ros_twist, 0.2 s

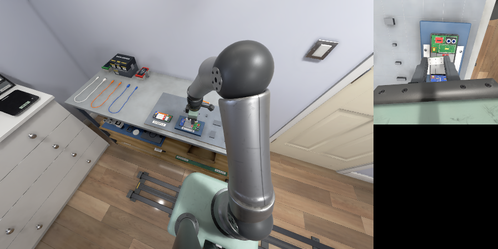R 419 285 70, 0 0 -100, -99 -15 0, 31. Base. Camera -3 174 707, 50 18 -85, 34 -94 0

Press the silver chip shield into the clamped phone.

twist: {linear: {x: -0.081, y: -0.062, z: -0.031}, angular: {x: 0.01, y: -0.02, z: -0.50}}
gripper: {position: 0.000}
cmd_vel: {linear: {x: 0.000, y: 0.000}, angular: {z: 0.00}}
